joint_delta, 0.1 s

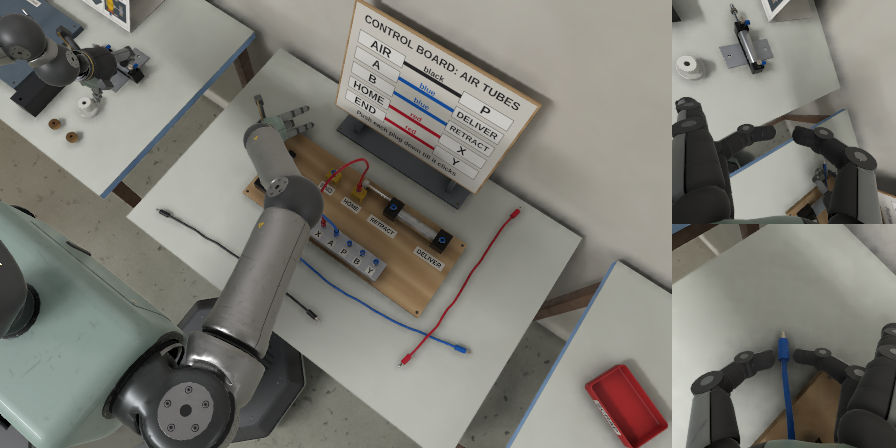R joints 78 -12 -131 56 -23 -13 -157, 642 177 21, 48 36 -80, 75 -64 16, 18, tips 0 -18 129, 23 102 129, 0 17 131, -23 101 131. L joints 77 87 -81 130 -74 -36 -74, 476 467 242, 50 28 -82, 83 -44 36, 17, tips 0 18 129, 23 -95 135, 0 -16 131, -23 -95 135. Torso joints 878. Base. Camera 229 -357 1182, 24 19 -95, 59 -81 -1

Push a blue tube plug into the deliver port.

R485491494470508512493499t500500500i500500500m500500500r500503497 Lt500500500i500496496m500500500r500496496 B500500500
